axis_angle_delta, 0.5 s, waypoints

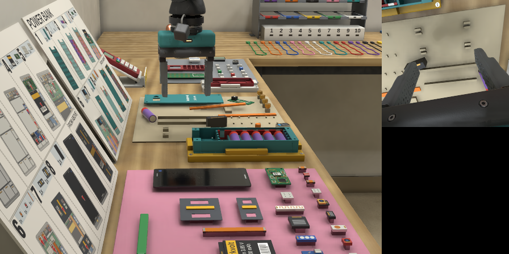R 830 -288 917, 0 0 -100, 95 32 0, 78. Camera 606 818 1208, 18 -93 -31, -98 -19 1

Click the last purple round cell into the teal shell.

position: 7.6 -5.9 -1.5; rotation: 0.00 0.00 -1.00 56.1
